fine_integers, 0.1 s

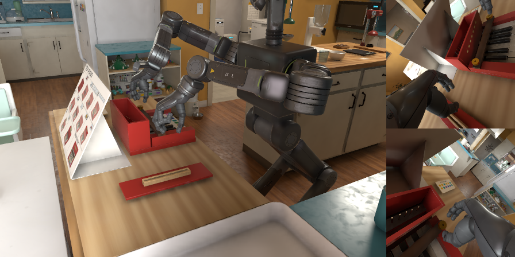R 480 -258 989, 0 -3 -100, 41 -91 3, 34, tips 15 22 124, 23 71 125, 6 71 125, -10 40 66, -21 39 60. L 495 107 1003, 3 10 -100, -78 62 4, 34, tips 15 -23 124, 23 -72 125, 6 -71 126, -10 -40 66, -22 -39 60. Base. Camera 835 928 1416, -41 -81 -42, -89 45 1
48008,-25803,98851,30428,6546,-130,3411,1501,2217,12405,2338,7140,12521,589,7116,12544,-956,4012,6617,-2131,3903,5959,49543,10670,100311,-13278,27697,1124,3362,1539,-2276,12447,2327,-7159,12522,601,-7116,12563,-985,-4002,6616,-2152,-3886,5961,0,0,0

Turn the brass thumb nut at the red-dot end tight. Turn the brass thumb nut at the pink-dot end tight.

47692,-25932,99138,29365,10482,-183,3437,1494,2208,12395,2352,7191,12542,503,7173,12475,-957,4015,6630,-2165,3901,5961,48620,6648,99510,-9742,28944,1251,3374,1565,-2341,12474,2331,-7165,12520,604,-7118,12562,-987,-4004,6621,-2103,-3921,5956,2,-5,1
